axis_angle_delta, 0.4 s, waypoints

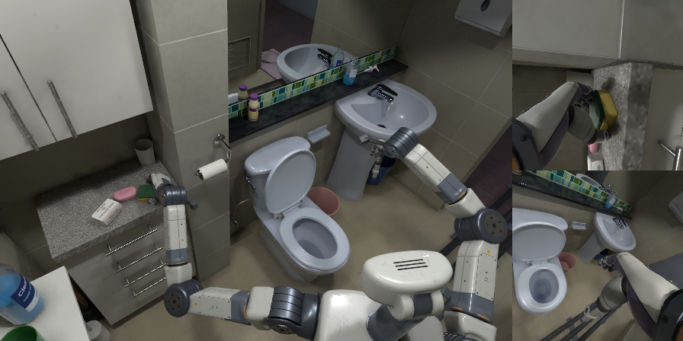R 625 4 196, 0 0 -100, 100 0 0, 96, tips 15 -12 123, 21 106 124, 4 106 125, -13 107 122, -28 104 102. L 416 791 20, -6 69 -73, -97 -21 -13, 64, tips 15 -7 125, 21 -87 126, 4 -86 125, -12 -84 122, -28 -88 110. Camera -265 275 988, 68 12 -72, 23 -97 5

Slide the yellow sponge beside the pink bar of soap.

right position: 0.0 0.0 0.0
left position: -0.1 0.0 0.0; gripper: 7.2; thumb: 0.0 0.4 0.0; index: 0.0 -0.3 0.0; middle: 0.0 -0.5 0.0; ring: 0.0 -0.6 -0.1; little: 0.0 -0.4 -0.1
